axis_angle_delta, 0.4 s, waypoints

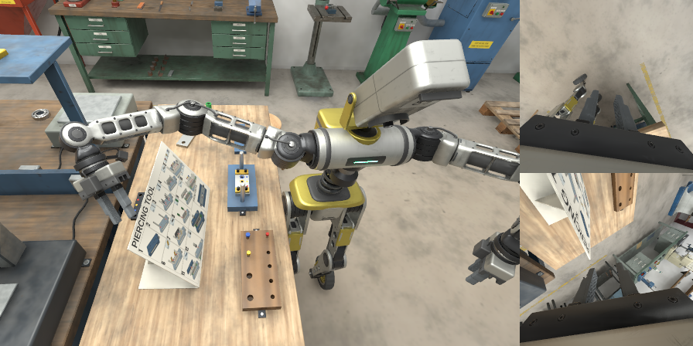R 222 -661 346, 58 39 -71, 2 87 49, 35. L 423 219 243, 0 1 -100, 70 -71 -1, 29. Base. Camera 643 -415 921, -67 13 -73, 13 99 5

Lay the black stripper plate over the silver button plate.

right position: -0.5 0.0 0.1; rotation: -0.02 -0.99 -0.17 0.3
left position: -0.3 0.0 0.2; rotation: 0.22 -0.97 0.05 0.3
base: -8.1 0.2 -3.4
